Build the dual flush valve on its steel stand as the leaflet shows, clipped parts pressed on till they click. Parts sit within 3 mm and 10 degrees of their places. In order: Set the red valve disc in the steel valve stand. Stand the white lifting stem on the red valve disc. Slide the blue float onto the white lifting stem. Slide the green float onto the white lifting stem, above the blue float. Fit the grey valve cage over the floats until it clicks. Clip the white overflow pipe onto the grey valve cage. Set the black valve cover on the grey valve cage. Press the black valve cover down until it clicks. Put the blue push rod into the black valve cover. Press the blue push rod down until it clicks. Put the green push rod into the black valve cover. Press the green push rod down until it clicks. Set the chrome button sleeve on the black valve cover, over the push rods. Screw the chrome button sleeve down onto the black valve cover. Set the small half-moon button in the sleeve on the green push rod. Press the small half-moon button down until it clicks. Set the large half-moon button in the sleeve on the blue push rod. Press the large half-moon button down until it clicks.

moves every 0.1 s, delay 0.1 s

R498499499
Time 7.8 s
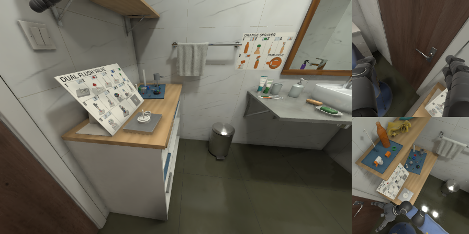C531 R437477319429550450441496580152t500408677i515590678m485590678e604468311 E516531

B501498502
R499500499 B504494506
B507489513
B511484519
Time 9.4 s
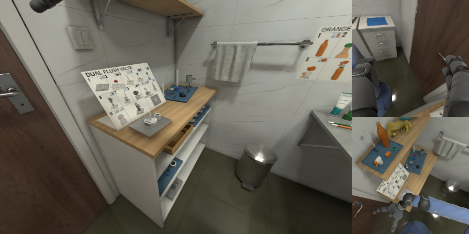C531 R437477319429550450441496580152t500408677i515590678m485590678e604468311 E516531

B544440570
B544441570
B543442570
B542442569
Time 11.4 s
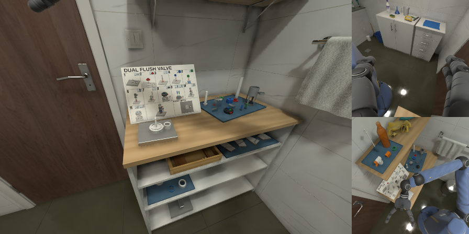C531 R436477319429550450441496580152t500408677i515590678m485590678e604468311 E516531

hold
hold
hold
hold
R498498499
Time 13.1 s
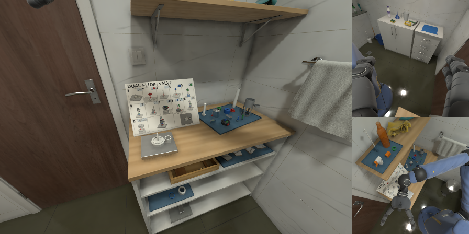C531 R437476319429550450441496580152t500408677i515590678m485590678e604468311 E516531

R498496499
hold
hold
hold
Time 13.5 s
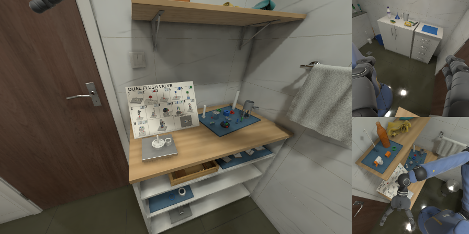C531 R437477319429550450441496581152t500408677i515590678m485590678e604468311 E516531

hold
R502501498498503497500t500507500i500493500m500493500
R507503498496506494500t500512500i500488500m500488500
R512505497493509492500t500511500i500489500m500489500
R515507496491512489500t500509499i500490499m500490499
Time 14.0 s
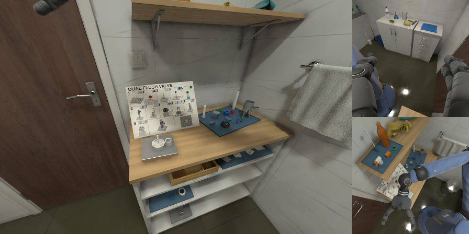C531 R439478318429551452446503584141t500417677i515581679m485581679e608468309 E516531

R520510497489516485500t500507499i500489499m500489499
R524512497487519483500t500506500i500489500m500489500
R529515498485524481500t500506500i500488500m500488500
R534518501483528479500t500507500i500487500m500487500
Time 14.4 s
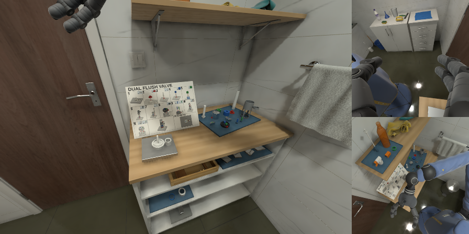C531 R449484318429558460472529592120t500426677i515568678m485568678e618466301 E516531

R538520503482531478500t500508500i500488500m500488500
R540521506483533479500t500508500i500488500m500488500
R540522509484534480500t500508500i500488500m500488500
R539522510485535481500t500509500i500488500m500488500
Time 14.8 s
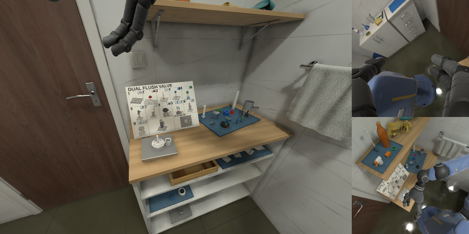C531 R467493320433570475527554580096t500435677i515554678m485554678e629463288 E516531

R540523513486537483500t500510500i500488500m500488500
R541525515487538484500t500510500i500488500m500488500
R543526518487539486500t500510500i500488500m500488500e514491469
R543525519487540488500t500511500i500488500m500488500e512493472
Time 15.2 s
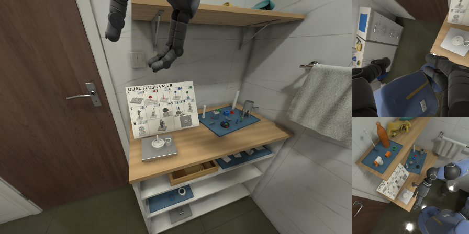C531 R485504327442581493574556537071t500446677i515540678m485540678e637461276 E516531

R542526521488540490500t500512500i500495500m500495500e511495477
R541526523489540491500t500512500i500495500m500495500
R541526524490540493500t500512500
R542527526491541494500t500504500i500499500m500499500
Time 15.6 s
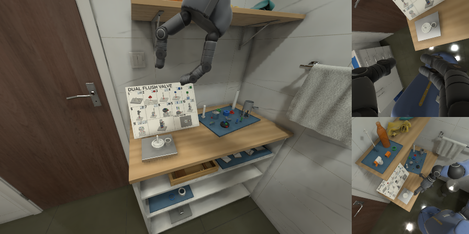C531 R505516337453588509585548477049t500460677i515531678m485531678e642461269 E516531

R542527527491541496500t500507498i500493498m500493498e508504492
R541526528492540498500t500504500i500499500m500499500e508506495
R541527530492540500500t500508498i500495499m500495499e509508499
R541528532492541501500t500517495i500488497m500488497
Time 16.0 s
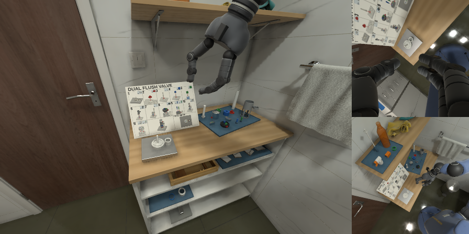C531 R524528349464591521556539427037t500467676i515527677m485527677e646464267 E516531

R540527533493541502500t500502500i500499500m500499500
R539526533493540503500t500497502i500505501m500505501
R539526534494540504500e507514508
R539527535494541505500e507514509
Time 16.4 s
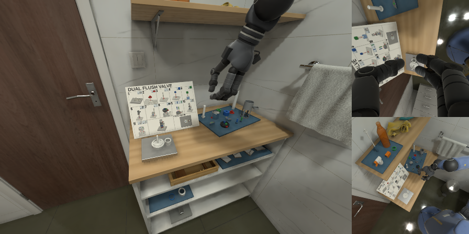C531 R542540363474592528501529404032t500472676i515526677m485526677e650471270 E516531

R537526535494540506500e507515512
R536525536495539507500t500499500e506517514
R535525537495539507500e505518516
R535524538495540508500e504519518
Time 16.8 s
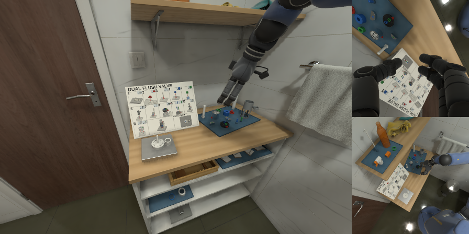C531 R559552378483593532445518419037t500470677i515529678m485529678e653477276 E516531

R534524538495541509500e503519519
R534524538495540509500e502520520
R531522537496539509500e500519521
R529521537496539509500e498518522
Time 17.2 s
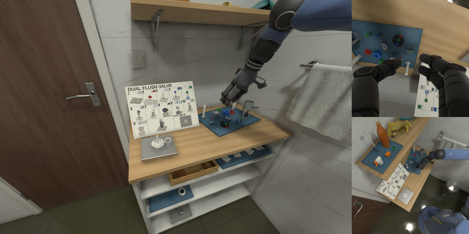C531 R575562394489594532407501464038t500469677i515529678m485529678e654485284 E516531

R527520537495539509500e491508519
R526519537495539509500e487504519
R524517536496539509500e489510522
R522516535496538508500e490516526
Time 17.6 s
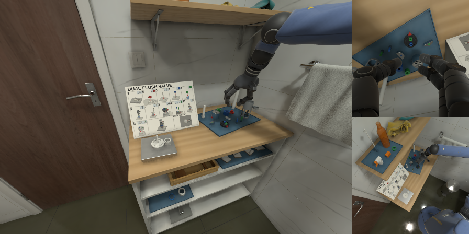C531 R588571410493595529403487522038t500469676i515529678m485529678e649488292 E516531

R521516534496538508500e483508526
R518515535496536507500e479504526
R515513533496527505500e478508529
R514512532496518503500e477512530
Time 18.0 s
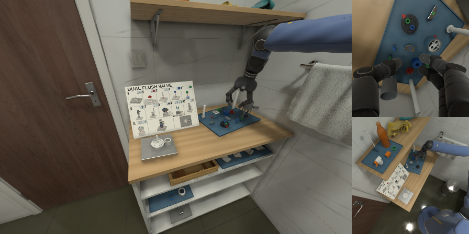C531 R597579424497597524431480569038t500469676i515529678m485529678e641491303 E516531

R512510531496514501500
R509509530495514501500e467508532
R506507527495513501500e462503531
R504505524495512500500e462507530
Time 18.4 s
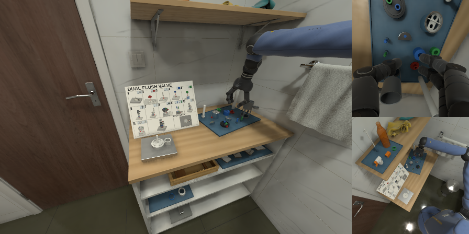C531 R603583437498599517449484584038t500469676i515529678m485529678e628494316 E516531

R502504521496511500500e463511531
R501503518496511500500e463509527
R500501514496509500500e463508524
R497499512497508500500e465508522
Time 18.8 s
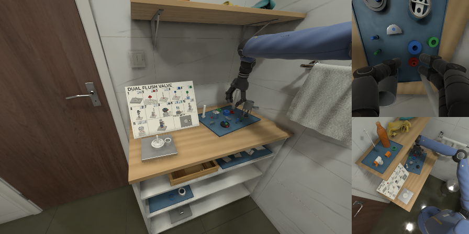C531 R604586445498600510464490593038t500469676i515529678m485529678e613496326 E516531

R497499509497506500500e468509519
R497499507497505500500e471509516
R497499505498504500500e477507512
R497498503499503499500e482506510
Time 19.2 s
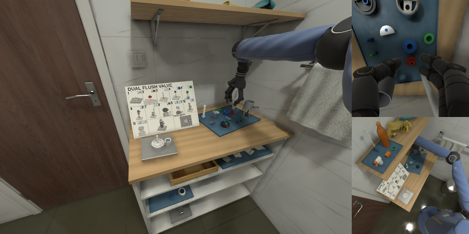C531 R604586449498600505472494596038t500469676i515529678m485529678e602498332 E516531

Re489506507
hold
hold
hold
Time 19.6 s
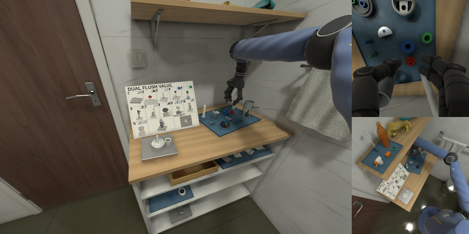C531 R603586450499600505474495596038t500469676i515529678m485529678e600498333 E516531

hold
hold
R498498498
hold
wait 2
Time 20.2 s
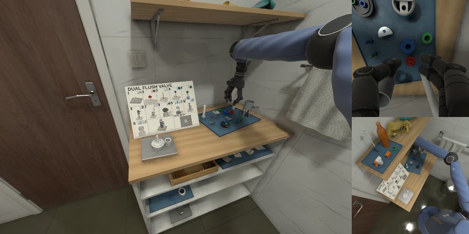C531 R603585450499600505474495596038t500469676i515529678m485529678e601497332 E516531

R503506501500502500500
R508513503500503500500
R511518504500503500500
R511518503500504500500
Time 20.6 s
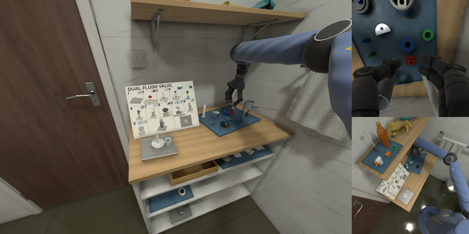C531 R606590451499600505477495597038t500469676i515529678m485529678e601501334 E516531

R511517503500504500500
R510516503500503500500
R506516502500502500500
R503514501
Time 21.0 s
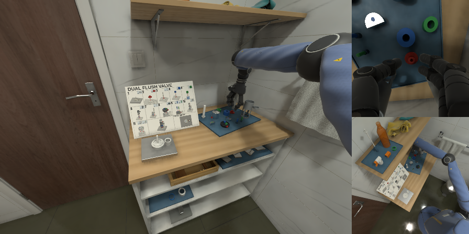C531 R611598453499600504482496598038t500469676i515529678m485529678e602508336 E516531

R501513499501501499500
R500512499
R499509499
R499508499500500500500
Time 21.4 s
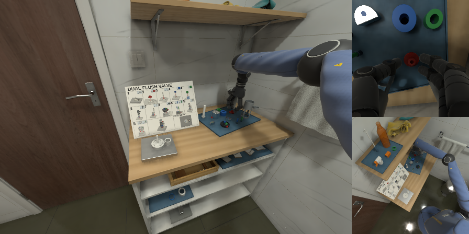C531 R611604453499600505483495598038t500469676i515529678m485529678e605510337 E516531

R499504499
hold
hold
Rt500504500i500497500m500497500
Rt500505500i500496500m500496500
